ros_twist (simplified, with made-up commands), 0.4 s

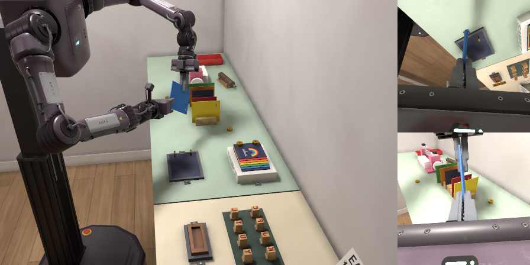R 423 99 233, 41 89 -18, 91 -39 15, 2. L 466 203 240, -6 -46 -89, 91 -39 14, 2. Base. Camera 620 -1291 913, -5 86 -51, 100 5 -2

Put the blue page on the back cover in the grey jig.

right_twist: {linear: {x: 0.000, y: 0.000, z: 0.000}, angular: {x: 0.00, y: 0.00, z: 0.00}}
right_gripper: {position: 0.000}
left_twist: {linear: {x: 0.000, y: 0.000, z: 0.000}, angular: {x: 0.00, y: 0.00, z: 0.00}}
left_gripper: {position: 0.028}
cmd_vel: {linear: {x: 0.000, y: 0.000}, angular: {z: 0.000}}
